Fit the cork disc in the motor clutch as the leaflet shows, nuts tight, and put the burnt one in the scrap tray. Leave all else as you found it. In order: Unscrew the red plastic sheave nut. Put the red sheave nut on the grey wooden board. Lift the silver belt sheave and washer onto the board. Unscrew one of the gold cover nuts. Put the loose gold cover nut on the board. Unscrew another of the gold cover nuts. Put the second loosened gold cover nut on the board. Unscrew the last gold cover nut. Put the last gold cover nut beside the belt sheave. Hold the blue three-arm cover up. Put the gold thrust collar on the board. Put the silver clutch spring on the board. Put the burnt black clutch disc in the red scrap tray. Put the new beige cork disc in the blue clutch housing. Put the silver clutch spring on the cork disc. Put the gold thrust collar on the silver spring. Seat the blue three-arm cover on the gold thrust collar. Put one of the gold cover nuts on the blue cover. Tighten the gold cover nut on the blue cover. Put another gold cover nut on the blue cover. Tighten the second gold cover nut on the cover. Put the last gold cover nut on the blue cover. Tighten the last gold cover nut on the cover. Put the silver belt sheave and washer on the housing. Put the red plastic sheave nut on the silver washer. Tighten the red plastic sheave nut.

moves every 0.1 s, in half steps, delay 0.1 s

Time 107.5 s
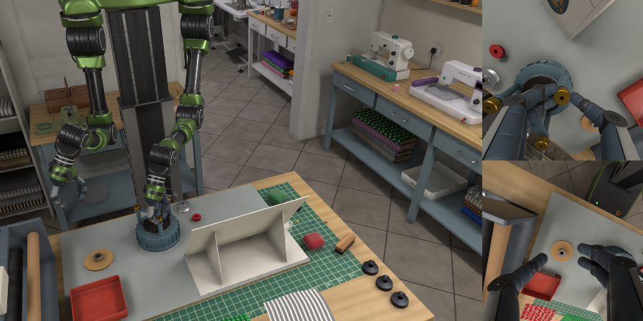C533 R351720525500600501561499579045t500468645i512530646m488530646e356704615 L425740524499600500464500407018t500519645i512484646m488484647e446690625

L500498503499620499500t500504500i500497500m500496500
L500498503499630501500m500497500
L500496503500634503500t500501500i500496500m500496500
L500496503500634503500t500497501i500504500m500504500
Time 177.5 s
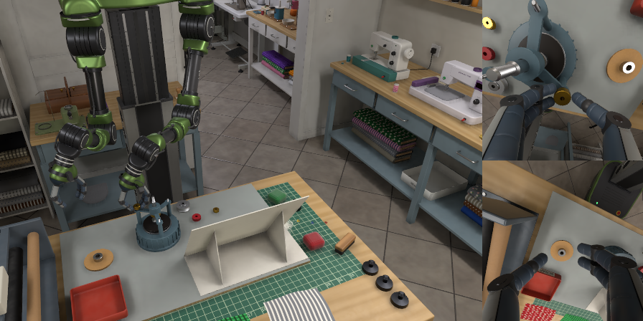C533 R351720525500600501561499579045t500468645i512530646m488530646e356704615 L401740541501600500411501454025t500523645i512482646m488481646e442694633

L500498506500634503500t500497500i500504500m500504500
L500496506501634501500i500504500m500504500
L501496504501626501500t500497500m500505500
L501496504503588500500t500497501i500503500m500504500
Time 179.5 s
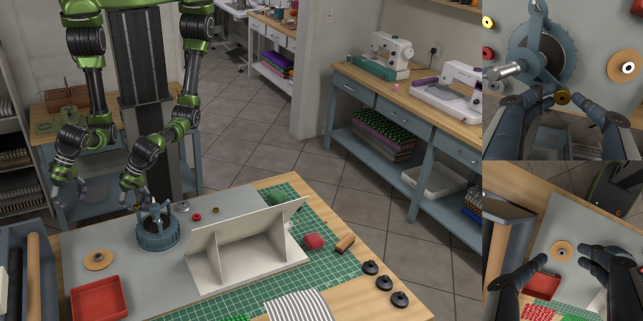C533 R351720525500600501561499579045t500468645i512530646m488530646e356704615 L401740541501600500411501454024t500523645i512481646m488481647e442694633

L500496503500634503500t500497501i500503501m500504500
L500496506501634501500
L501496504501626501500t500496500
L500496506501588501500t500495500i500504500m500503500
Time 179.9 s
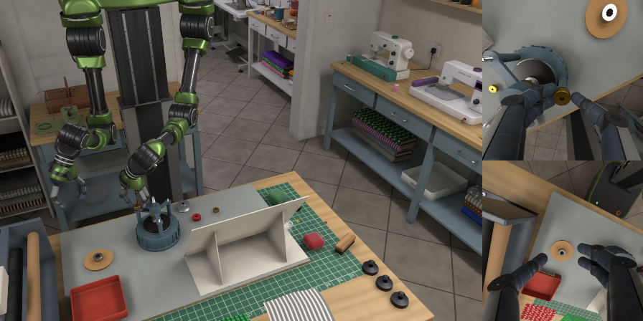C533 R351720525500600501561499579045t500468645i512530646m488530646e356704615 L401740541501600499406501534021t500521646i512483647m488483647e441687622

L500496506503544500500t500497499i500503499m500502499
L503498506503514500500t500494498i500506498m500506498
Lt500492496i500508496m500508497
L501498504t500494497i500507497m500507497
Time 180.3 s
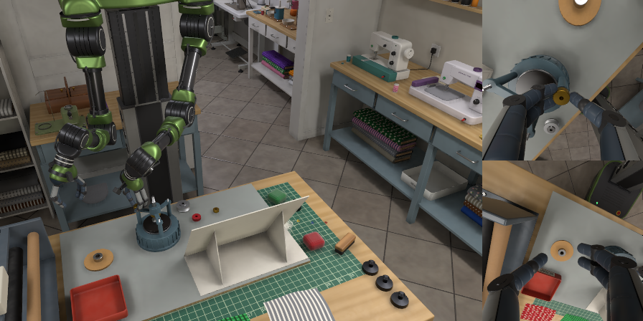C533 R351720525500600501561499579045t500468645i512530646m488530646e356704615 L401740542500600500420500559017t500518645i512484647m488484647e439682615

L501498504500492500500t500493498i500508498m500507498
L500498503499454499500t500492498i500509498m500508498
L501498501499410499500t500491497i500510497m500509497
L501498501500378500500t500492497i500508497m500508497
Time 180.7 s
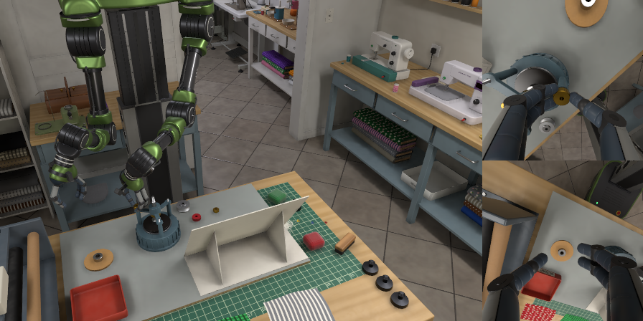C533 R351720525500600501561499579045t500468645i512530646m488530646e356704615 L401740541500600500411501546016t500518645i512485647m488484647e439683616

L501498501500368503500i500507497
L501498501499366501500t500491497
L501498501499366501500t500489496i500508497m500508497
L501498501499366501500
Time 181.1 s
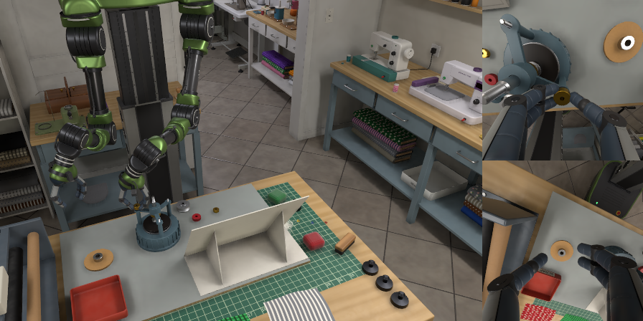C533 R351720525500600501561499579045t500468645i512530646m488530646e356704615 L401740541501600501405501467016t500518645i512486646m488485646e442691628

L501498501497374500500t500492497i500506498m500506498
L500496500497414500500t500497499i500502499m500502499
L500496500497466500500t500501500i500499500m500499500
L500498503497534500500t500502500i500498500m500498500
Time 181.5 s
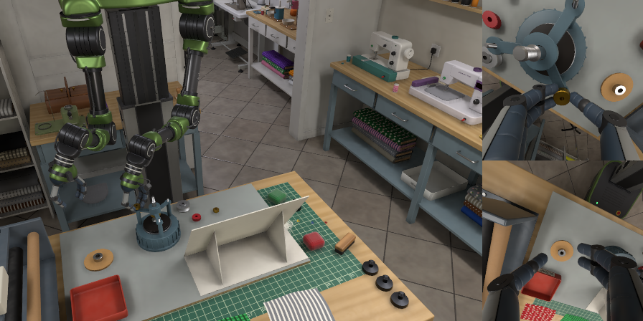C533 R351720525500600501561499579045t500468645i512530646m488530646e356704615 L401740541500600501446500416017t500518645i512485647m488484646e441695636

L500498503499588499500t500504500i500497500m500497500
L500498503500620500500t500505500i500496500m500496500
L500498503500632500500t500505500i500494500m500495500
L500498506500634503500t500502500
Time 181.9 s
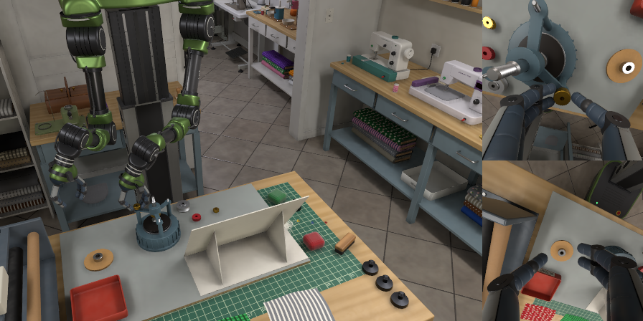C533 R351720525500600501561499579045t500468645i512530646m488530646e356704615 L401740541501600500411501454025t500523645i512481647m488480647e442694633

L500498506500634503500t500496500i500505500m500505500
L500496506501634501500t500496500i500505500m500505500
L501496504501626501500t500496501i500506500m500505500
L501496504501588501500t500496501i500504500m500504500
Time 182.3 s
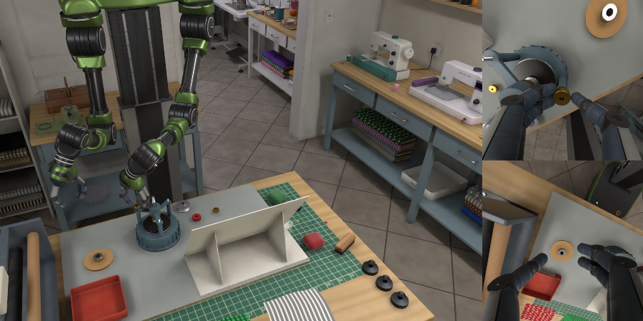C533 R351720525500600501561499579045t500468645i512530646m488530646e356704615 L401740541501600499406501534022t500521645i512482647m488482647e441687622

L501496504503536500500t500496500m500501500
L501498504501468499500t500498499i500502499m500502499
L501498501501412499500t500494497i500506497m500506498
L501498501500378500500t500491496i500508497m500509497
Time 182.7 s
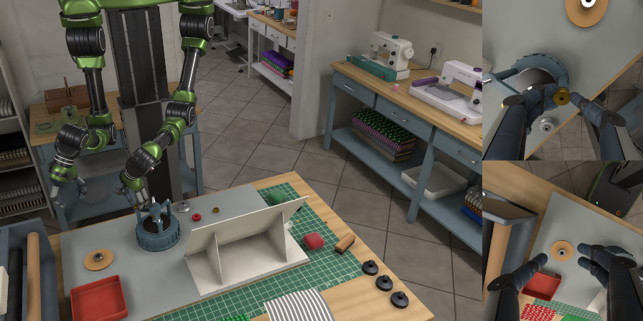C533 R351720525500600501561499579045t500468645i512530646m488530646e356704615 L401740541501600500411501546018t500519646i512484647m488483647e439683616

L501498501500368503500t500492497i500506498m500507498
L501498501499366501500t500492497i500506498m500507497
L501498501499364501500t500491497i500507498m500508497
L501498501497364500500t500490496
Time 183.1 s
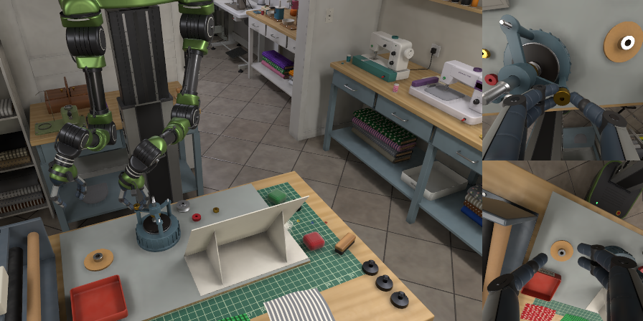C533 R351720525500600501561499579045t500468645i512530646m488530646e356704615 L402740541501600501405501468016t500518645i512486646m488485646e442691628

L501496501496374501500t500492497i500505498m500506498
L500496500496414501500t500498499i500502499m500502499
L499496501497466500500t500501500i500499500m500499500
L500498503499528499500t500502500i500498500m500498500
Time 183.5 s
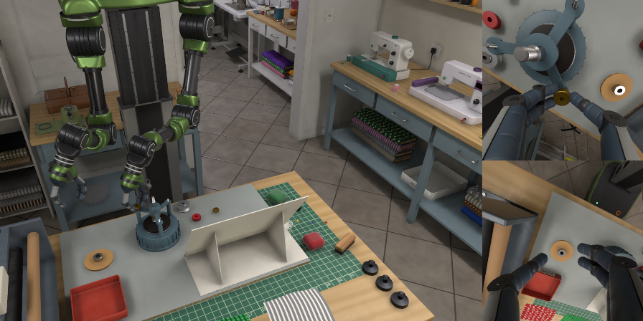C533 R351720525500600501561499579045t500468645i512530646m488530646e356704615 L402740541499600500446500416017t500518645i512485646m488484646e441696636

L500498503499574499500t500500501i500501500m500501500
L500498503500600500500t500496499i500504499m500504499
L500498503499604501500t500493498i500506498m500506498
L500498503500574503500t500492497i500506498m500506498
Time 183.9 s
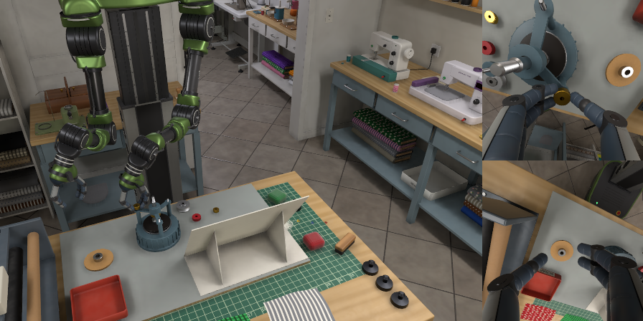C533 R351720525500600501561499579045t500468645i512530646m488530646e356704615 L401740541501600500416501446018t500519645i512485646m488484646e442694634

L500496503500532503500t500492497i500507498m500507498
L500498503501472501500t500494498i500506498m500506498
L501498501500426500500
L503498503500398500500
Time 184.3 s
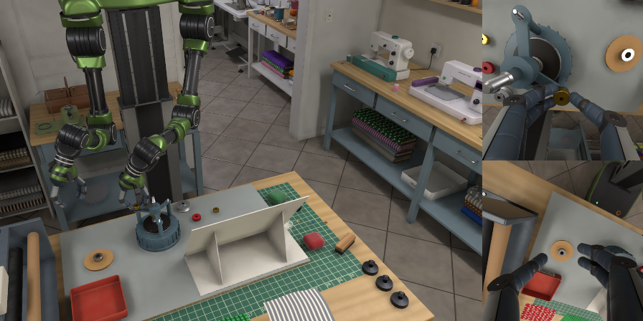C533 R351720525500600501561499579045t500468645i512530646m488530646e356704615 L401740541500600500410500456016t500518644i512485646m488484646e442693631

L501496501497396500500t500493498
L500492500497428500500i500507498m500507498
L500488500497464500500t500491497i500508497m500508497
L501488501t500492498i500507498m500507498
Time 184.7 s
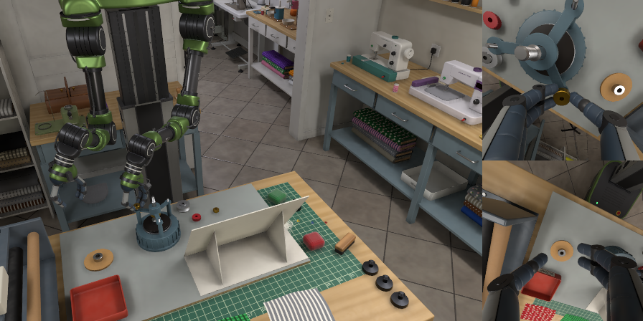C533 R351720525500600501561499579045t500468645i512530646m488530646e356704615 L401740541500600500446500416016t500518645i512485646m488484646e441696636

Lt500494498m500506498
Li500506498
hold
hold
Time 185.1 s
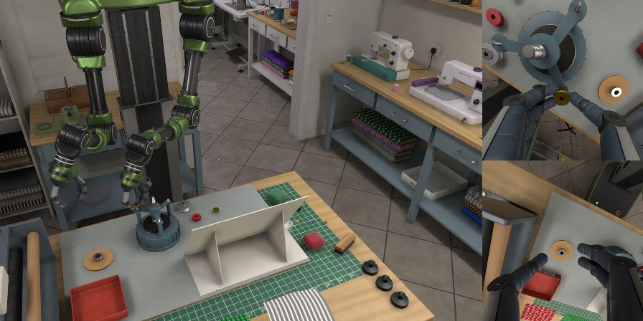C533 R351720525500600501561499579045t500468645i512530646m488530646e356704615 L402739541500600500448500415016t500518645i512485646m488484646e441696637

L503482506
L509468510
L525466524
L545474540
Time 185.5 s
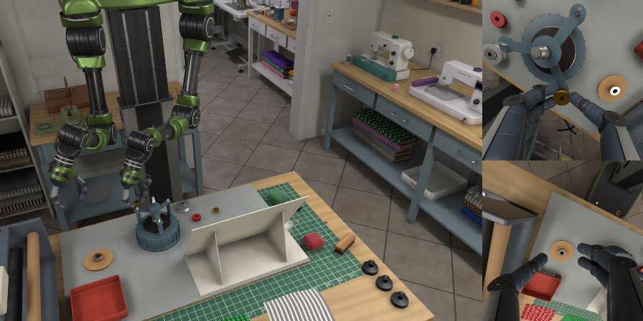C533 R351720525500600501561499579045t500468645i512530646m488530646e356704615 L402735542500600499448499415016t500518645i512485646m488484646e441696637

L567488558
L583500573
L592514579t500493498i500507498
L593522580t500492497i500508497m500507498
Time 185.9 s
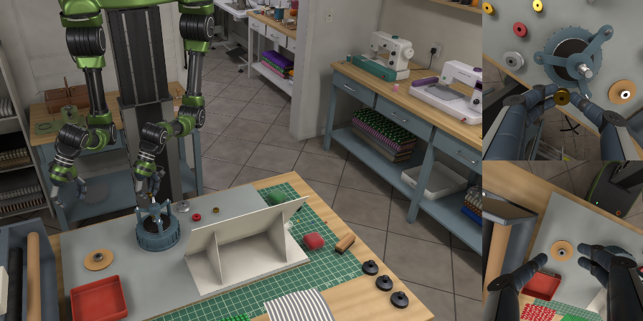C533 R351720525500600501561499579045t500468645i512530646m488530646e356704615 L414734552500600499448499415016t500518645i512485646m488484646e446700646

L593528580t500491496m500508497
L592534579501498499500t500492497i500507497m500507498
L589540579t500494498i500506498m500506498
L587544577
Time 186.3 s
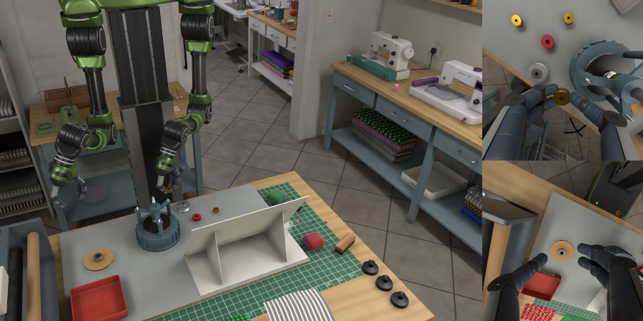C533 R351720525500600501561499579045t500468645i512530646m488530646e356704615 L431739566500600499448499414016t500517644i512485646m488484646e453704663

L586550576
L585556574t500494498
L581564570
L577572565500498500500
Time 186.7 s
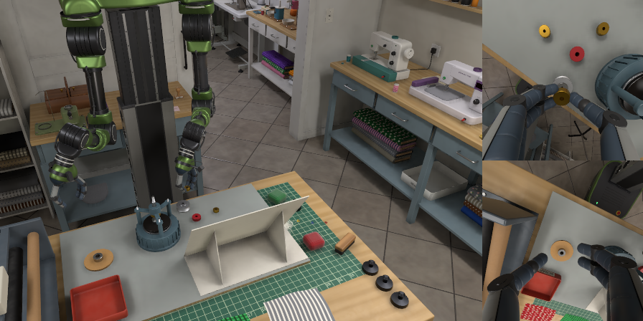C533 R351720525500600501561499579045t500468645i512530646m488530646e356704615 L446749580500600500449500414016t500518645i512485646m488484646e455705679

L564582555
L551588546
L533578530
L516562518t500493498i500507498
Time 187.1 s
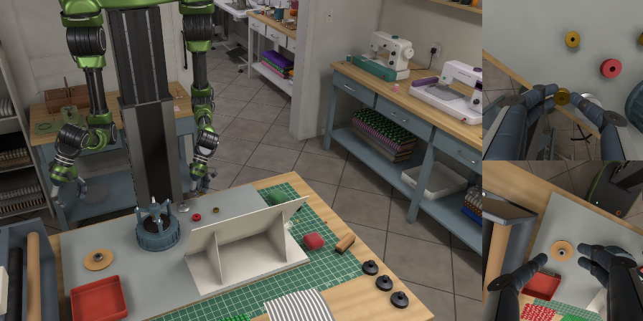C533 R351720525500600501561499579045t500468645i512530646m488530646e356704615 L457764589499600500449499414016t500518645i512485646m488484646e453704689

L505536506t500492497i500508497m500508497
Lt500494498i500506498m500506498
hold
L500498503
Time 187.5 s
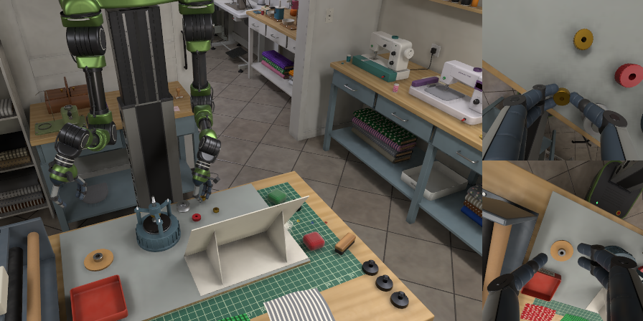C533 R351720525500600501561499579045t500468645i512530646m488530646e356704615 L458770590500600500449500414016t500518645i512485646m488484646e452704690

hold
L500500503
L500508503
L500518503
L500522503
L500518503t500496499i500504499m500504499
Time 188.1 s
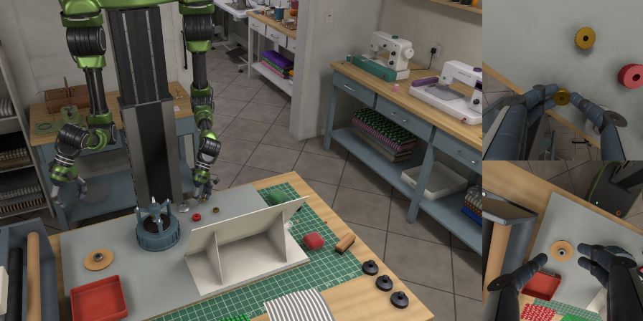C533 R351720525500600501561499579045t500468645i512530646m488530646e356704615 L458772590500600500449500414016t500518645i512485646m488484646e452704690

L500510503500498500500t500499500i500502500m500501500
L501504501500496500500t500501500i500499500m500499500
Lt500502500i500498500m500498500
Lt500503500i500496500m500497500
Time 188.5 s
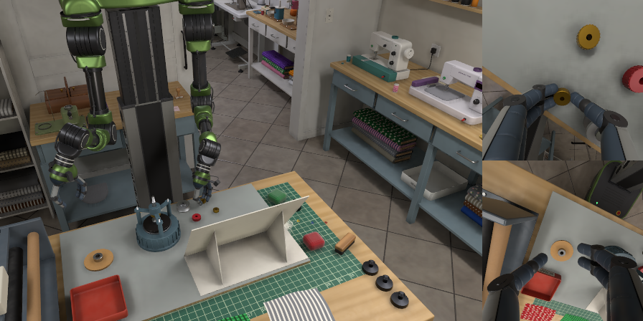C533 R351720525500600501561499579045t500468645i512530646m488530646e356704615 L458774590500600500450500413019t500520645i512484647m488483646e453704690

L500500503t500504500i500495500m500496500
Lt500506500i500491500m500492500
hold
hold
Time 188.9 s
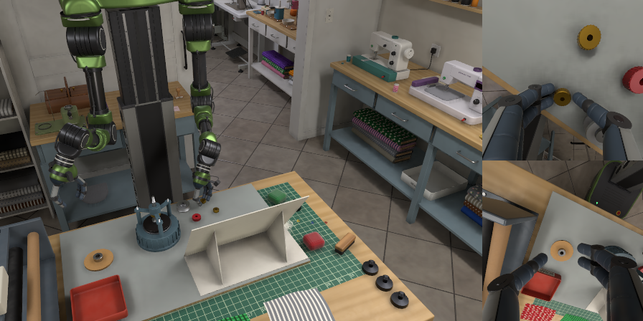C533 R351720525500600501561499579045t500468645i512530646m488530646e356704615 L458774590500600500451500413030t500525645i512478647m488477646e453704690

hold
L499500501
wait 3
L499480501t500509500i500491500m500492500
L497458500i500489500
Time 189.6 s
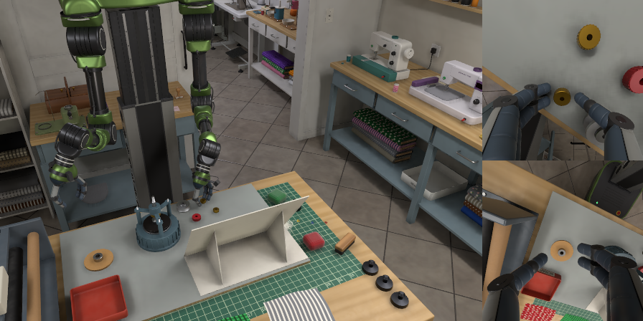C533 R351720525500600501561499579045t500468645i512530646m488530646e356704615 L458774590500600500451500413036t500527645i512474647m488474646e453704690

L491430490i500492500m500493500
L481412477501502499500i500498500
L468402459
L455400446501504499500
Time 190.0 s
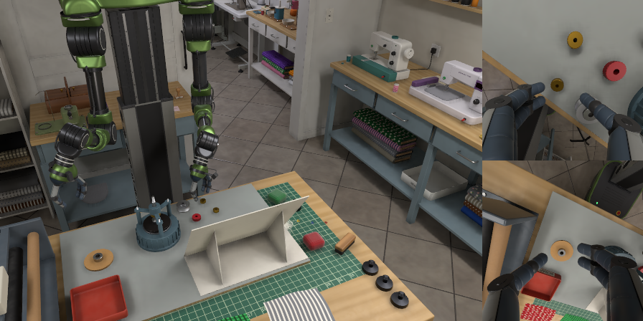C533 R351720525500600501561499579045t500468645i512530646m488530646e356704615 L456762588500600500450500413052t500535645i512465647m488466647e453704689

L446402436
L441406430503504500500
L438412427503504500500
L438414424
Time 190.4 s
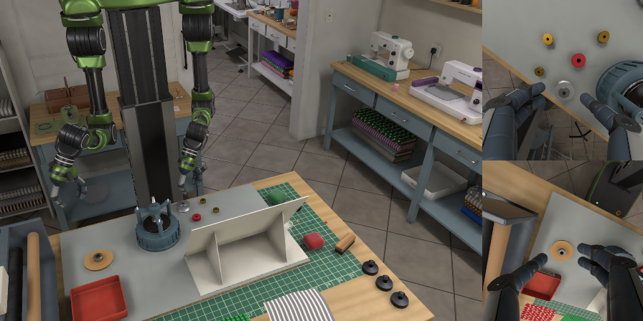C533 R351720525500600501561499579045t500468645i512530646m488530646e356704615 L447744575501600501448501414052t500535645i512466647m488466647e455705677

L437418422500504500500
L434420419500504500500
L431424419500504500500
L430428418501504499500
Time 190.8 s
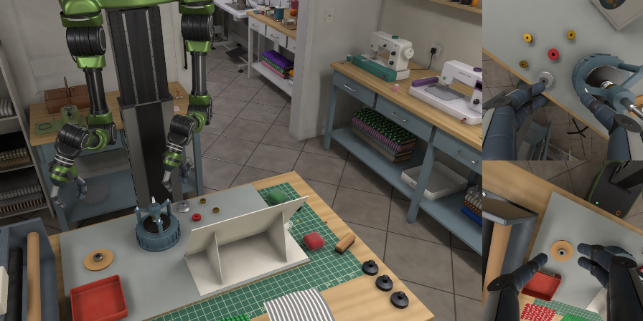C533 R351720525500600501561499579045t500468645i512530646m488530646e356704615 L435730561502600502446502416052t500535645i512466647m488466647e453704658

L431434417501504499500
L434442419501504501500
L443460433
L455480449500502500500
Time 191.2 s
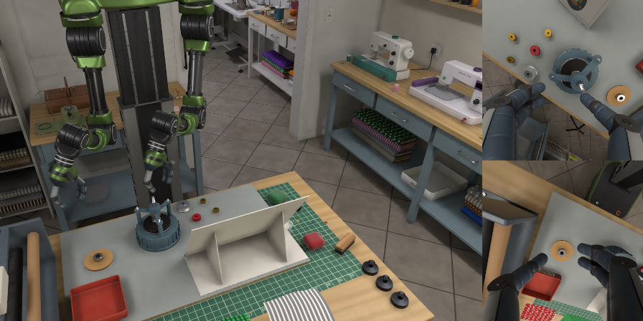C533 R351720525500600501561499579045t500468645i512530646m488530646e356704615 L423719545502600503444504417052t500535645i512466647m488466647e448697638

L474502469
L488516487
L496518496499502501500
L500512500
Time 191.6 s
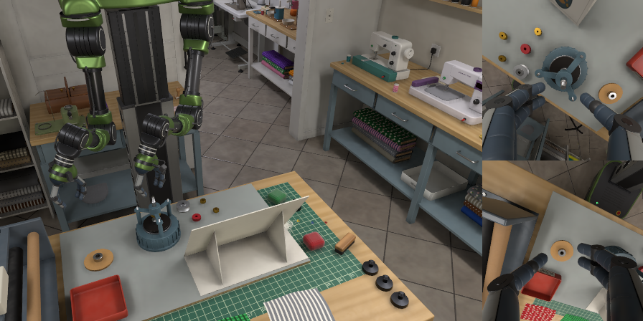C533 R351720525500600501561499579045t500468645i512530646m488530646e356704615 L418719539502600503444504417052t500535645i512466647m488466647e445693631

hold
hold
hold
L501516504
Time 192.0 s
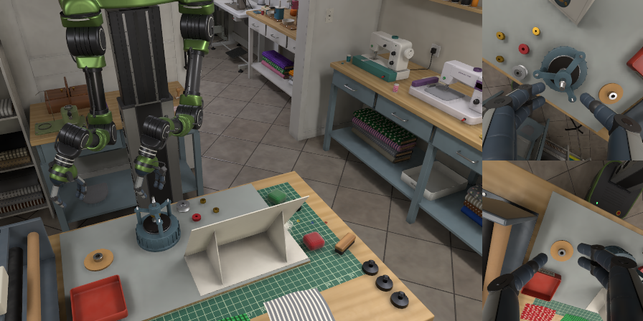C533 R351720525500600501561499579045t500468645i512530646m488530646e356704615 L418721539502600503443504418052t500535645i512466647m488466647e445694631

L501534504
L503552503
L503562503
L503566503
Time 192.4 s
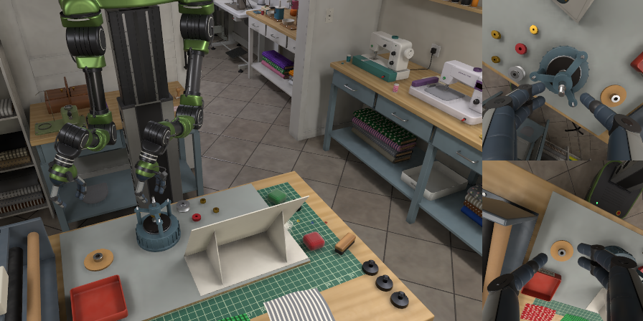C533 R351720525500600501561499579045t500468645i512530646m488530646e356704615 L418727539502600503443504418052t500535645i512466647m488466647e445694633

L501564504
L501552504
L501538504t500496500i500504500m500504500
L500522503t500488500i500512500m500512500
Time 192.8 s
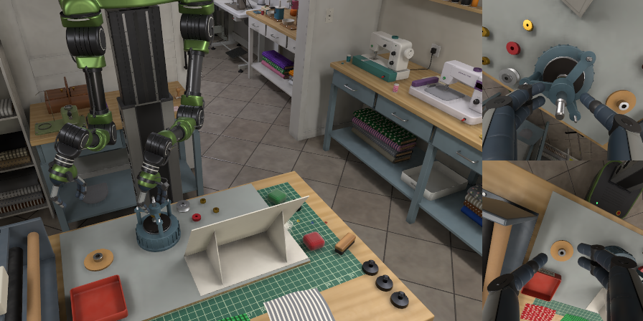C533 R351720525500600501561499579045t500468645i512530646m488530646e356704615 L418738539502600503443504418052t500535645i512466647m488466647e446696635

L500512503i500512500m500512500
Lt500489500i500511500m500511500
Lt500496499i500503499m500504499
Lt500488496i500509497m500510497
Lt500480492i500515494m500516494
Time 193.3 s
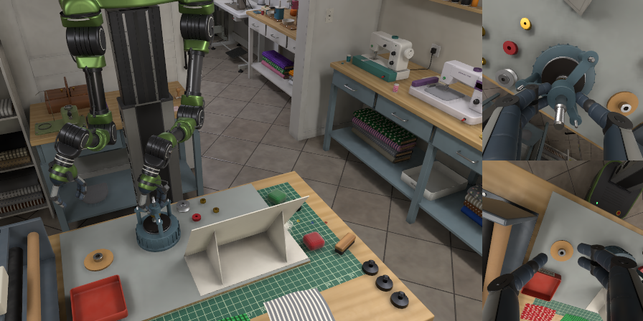C533 R351720525500600501561499579045t500468645i512530646m488530646e356704615 L418740539502600503443504418035t500527646i512475647m488474647e446696636

hold
L501496504t500482494i500515496m500516495
L501480504t500485496i500513497m500514497
L503458503t500489497i500510498m500511497
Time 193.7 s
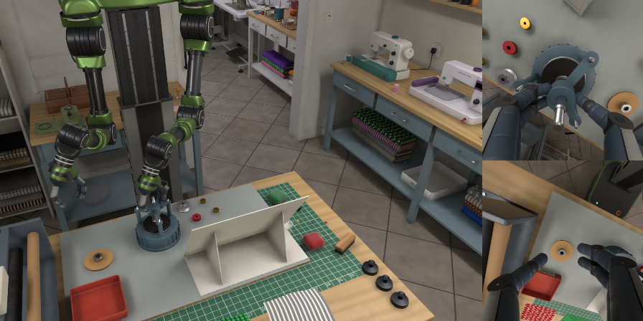C533 R351720525500600501561499579045t500468645i512530646m488530646e356704615 L418740539502600503443504418033t500525645i512475646m488474646e446696636

L501438501
L501430501t500490497i500509498m500510497
L500426503t500488497i500510497m500511497
R504498504 L503428503t500487496i500511497m500512497
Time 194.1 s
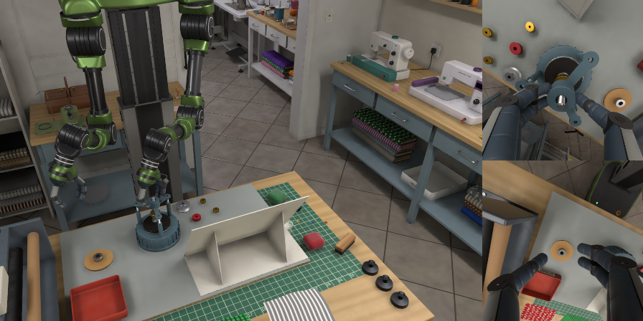C533 R351720525500600501561499579045t500468645i512530646m488530646e356704615 L418732539502600503443504418034t500526645i512475647m488474647e446695634

R521498508500494500500 L510438507500498500500t500486496i500512497m500513497
R543496512500488500500 L521450516500494500500
R576494517500478500500 L544466533500488500500i500511497
R600492522500472500500 L567478549500484500500
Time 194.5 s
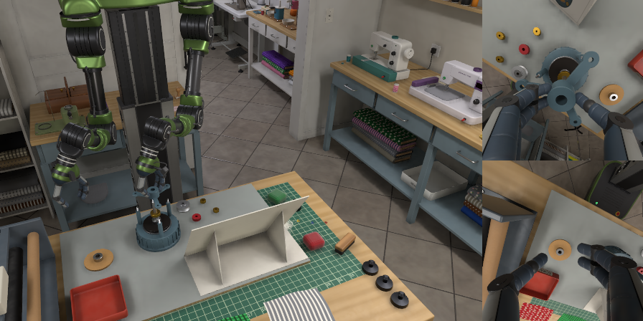C533 R354720526500600501558499581045t500468645i512530646m488530646e356704616 L420721540502600503444503417034t500526645i512475647m488475647e446694633

R616490526500468500500 L591488566500480500500
R621490528499466499500 L603494574500478500500
R623492528499464499500 L607500578500476500500
R622494526500464497500 L607502578501476499500
